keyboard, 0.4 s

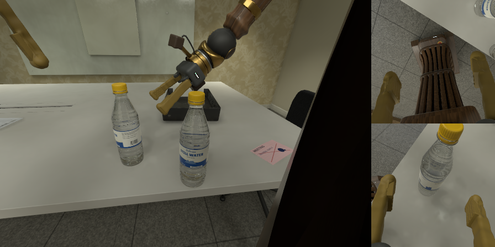R -66 119 366, -74 61 -27, -34 0 94, 100. L -228 14 166, 0 100 0, 61 0 79, 100. Camera 289, 1 45 89, 100 -1 0

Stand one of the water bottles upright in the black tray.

R> a29 f22 s9
